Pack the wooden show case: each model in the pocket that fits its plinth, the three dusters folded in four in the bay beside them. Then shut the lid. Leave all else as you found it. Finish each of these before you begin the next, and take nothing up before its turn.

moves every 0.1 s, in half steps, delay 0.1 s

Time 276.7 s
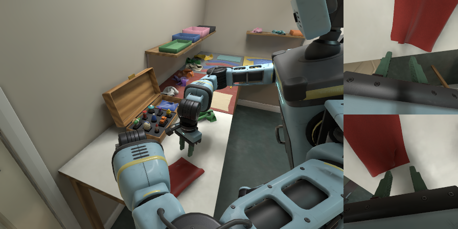C533 R518634384500600500436500577040e557573451 L476634337500600500573500431040e511567270

hold
hold
L500500500
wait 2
R503502495500512500500
R506502492501524498500
R506504487503530500500
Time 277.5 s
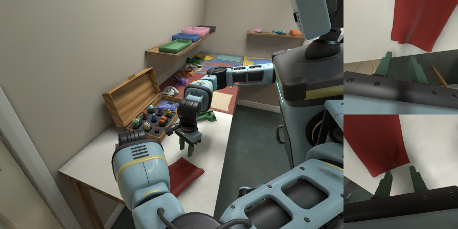C533 R519634383500600500441500581040e557574451 L476634338500600499573500431040e511567270

R506504487502536501500
R508504486500538500500
R508502486500538500503
R508504486500538500500
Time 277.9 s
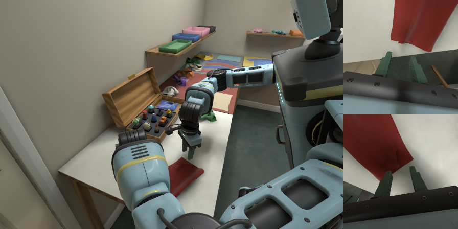C533 R520635381501600500464500593040e557576448 L476634337500600499573500431040e511567270

R508504486500538500500
R508504486500536500500
R508504486500536500500
R508504486500538500500e500504490
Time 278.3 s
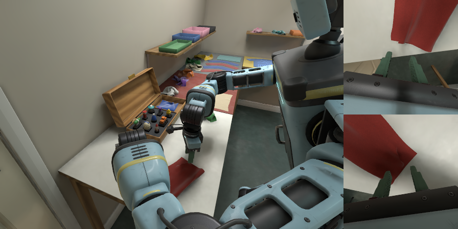C533 R522635378500600500491500600043e557578447 L476634337500600499573500431040e511567270

R506504487500538500500
R505504489500536500500
R506504492500536500500
R505502493500538500500
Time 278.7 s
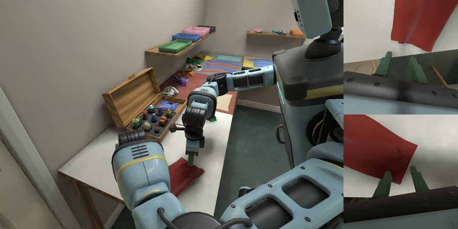C533 R523636375500600500519500598043e557580445 L476634337500600499573500431040e511567270

R505504493500538500500
R505510489500538500500
R508514486501536498500
R505520489501534498500
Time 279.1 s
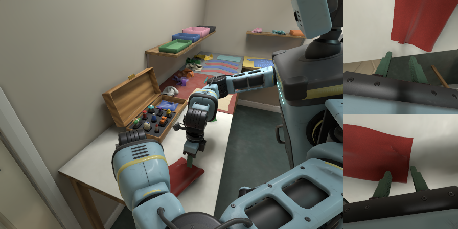C533 R524638373500600500546500589043e558583443 L476634338500600499573500431040e511567270

R503524492502530501500
R502522497500526500500
R501516498500520500500e502506501
R500508500
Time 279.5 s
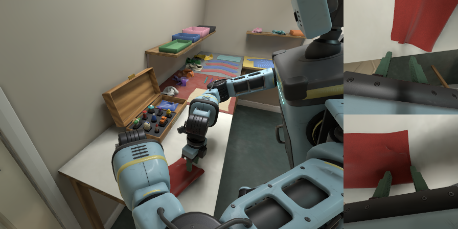C533 R525642372500600500564499577043e559586441 L476634337500600500573500431040e511567270

hold
R500498500500500500500
hold
R499502502499500502504
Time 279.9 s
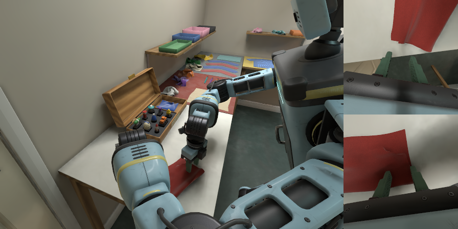C533 R525643372500600501566499575043e558586441 L476633337500600500573500431040e511567270

R499516504
R500530507496500502500
R499528504
R500520503
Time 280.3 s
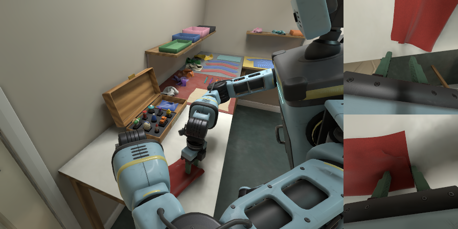C533 R525646372499600499566502575047e560588443 L476633337500600500573500431040e511567270

hold
R499514502
R499510502
R500508503499500502490
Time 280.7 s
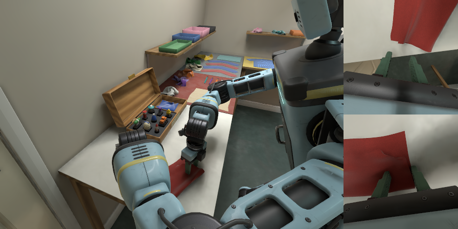C533 R525646372499600499566501575047e560588443 L476634337500600499573500431040e511567270

R500508503499500502490
R500508500499500502490
R498506499499500502490
R498506499500500500490
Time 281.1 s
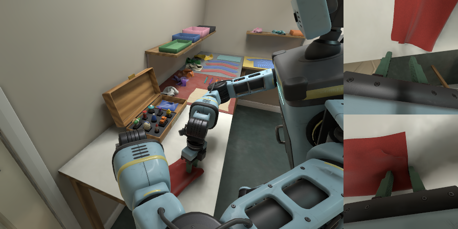C533 R525646373498600499566502575028e560589443 L476634338500600499573500431040e511567270

R500506500498500499490
R500508500497500500490
R500508500500500500491 L500500500
R500508500500500500492
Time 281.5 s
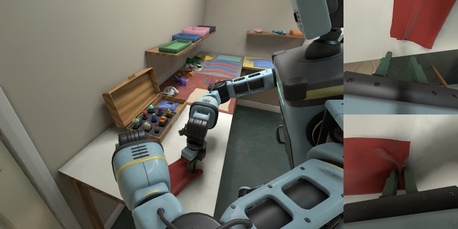C533 R525647373499600498566502575010e560589443 L476633337500600500573500431040e511567270

R500506500500500500495
hold
R500508500
hold
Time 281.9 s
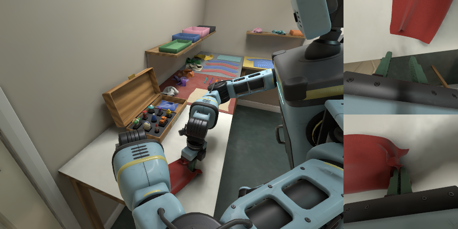C533 R525647373498600498566502575003e560589443 L476633337500600500573500431040e511567270

hold
hold
hold
R500506500
hold
hold
R500508500
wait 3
R500506500
hold
hold
R500508500
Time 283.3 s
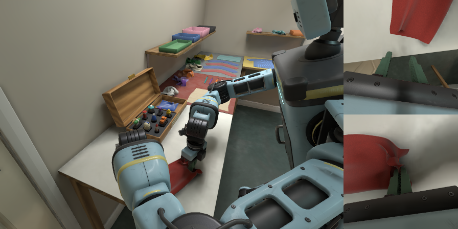C533 R525646373498600498566502575003e560589443 L476633337500600500573500431040e511567270

hold
hold
hold
hold
R500506500
hold
hold
R500508500
hold
hold
hold
hold
R500506500
hold
hold
R500508500
hold
hold
hold
hold
R500506500
hold
hold
R500508500
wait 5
R500500500
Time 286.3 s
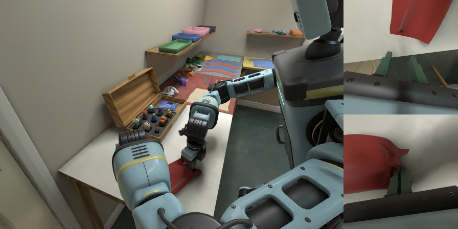C533 R525647373498600498566502575003e560589443 L476633337500600500573500431040e511567270

R500490500
R500470497
R496452495
R494440491
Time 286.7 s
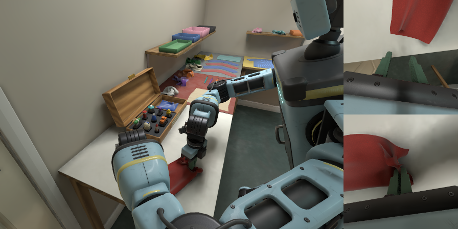C533 R524641372498600498566502575003e559587443 L476633337500600500573500431040e511567270

R492436487
R492440487
R494452491
R498474496e492480497
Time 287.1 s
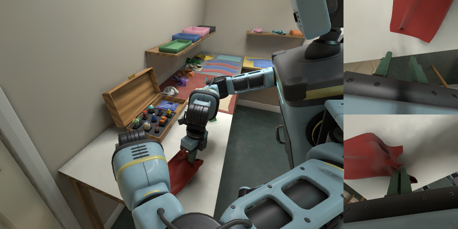C533 R523628370498600498566502575003e556581441 L476633337500600500573500431040e511567270

R500492497
R500500500
hold
hold
R498482499500498500500
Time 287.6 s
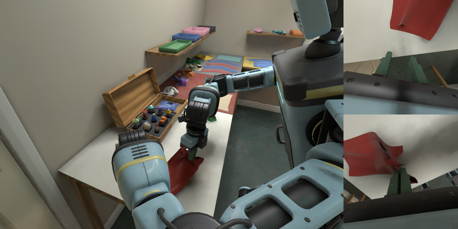C533 R523627370499600499566502575003e556580441 L476634337500600500573500431040e511567270

R494460498
R489434495501496498500
R486418495e484448489
R487410501501496498500e482424495
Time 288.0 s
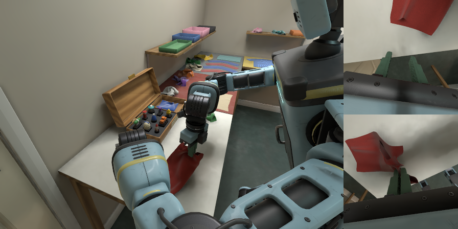C533 R521617369499600499565501576003e553572439 L476633337500600499573500431040e511567270

R489410509501496498500e485410507
R491414523503494500500e493414517
R492420539502494501500e503420531
R495428555500492500500e511430544
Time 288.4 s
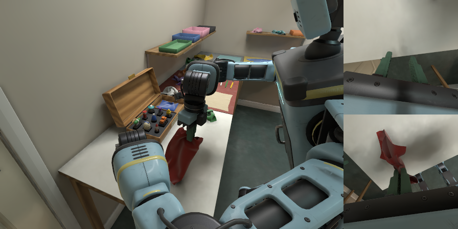C533 R519598372500600500562500579003e552554443 L476634337500600499573500431040e511567270

R499438568500490500500e518450554
R501448576500490500500e524458560
R501452579502492501500e530452562
R504460581502494501500e532464562
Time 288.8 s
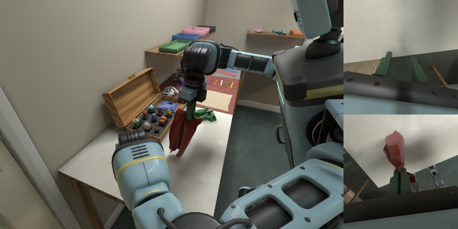C533 R519585387499600500557500582003e557544456 L476634337500600500573500431040e511567270

R506462582500494500500e535476561
R507472588501494498500e541468560
R507480591506494499500e543468557
R512488591510494497500e541486553
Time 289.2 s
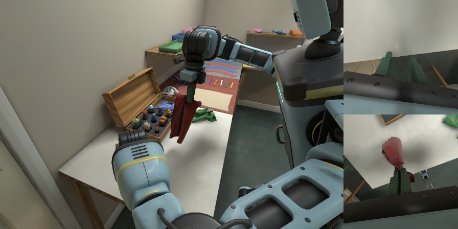C533 R520578405499600501553500585003e565537469 L476633337500600500573500431040e511567270

R513496592511492495500e543484550
R512498594510494497500e549474549
R513498592510494497500e547482545
R515502594508496496500e543498543
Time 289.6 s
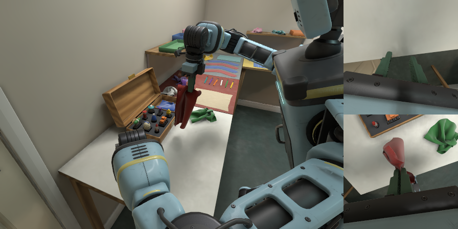C533 R522577425501600508549493587003e575534479 L476634337500600500573500431040e511567270

R513500592508496496500e546492542
R512498594508496499500e549482534
R513500592508496499500e548488533
R513502592508496496500e546500532
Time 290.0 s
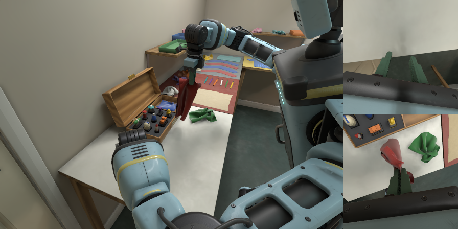C533 R525577446503599514545487588003e585532487 L476633337500600500573500431040e511567270

R513500592510494497500
R512500594510494497500
R513496592508496499500
R515500594510496497500
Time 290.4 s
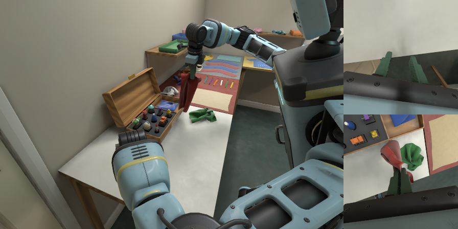C533 R528577466504598520542480589003e594533493 L476633337500600500573500431040e511567270

R513502592510496497500e538502519
R511500593510494497500
R511498593510494497500
R507504595513494495500
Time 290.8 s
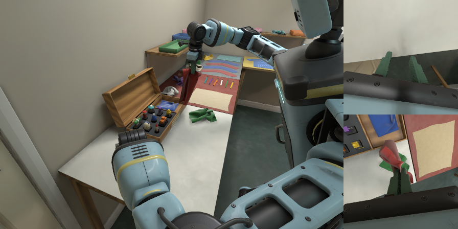C533 R531577486506596526538474589003e601534497 L476633337500600500573500431040e511566270

R500502595516496494500
R483504591518498495500
R466506586518498495500e470496487
R451510573523498494500e450494477
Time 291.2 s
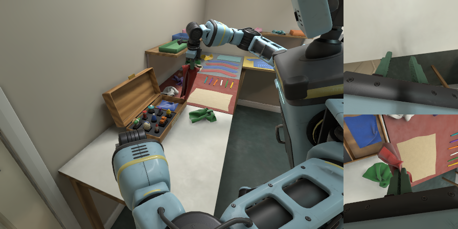C533 R529578506509593536534463586003e600535497 L476633337500600499573500431040e511567270

R443510560527498492500e436500470
R437510544525498493500e432504462
R440512534518500495500e433508460
R451508522512500496500e445508464
